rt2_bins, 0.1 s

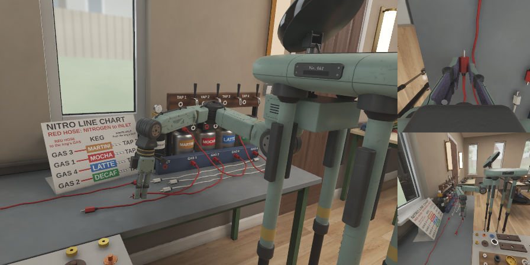R 463 442 803, 1 14 -99, 100 -6 0, 19. Base. Camera -389 707 1271, 83 -49 -25, -50 -87 5

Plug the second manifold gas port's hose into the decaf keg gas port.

0 138 120 146 128 128 120 254 128 128 128
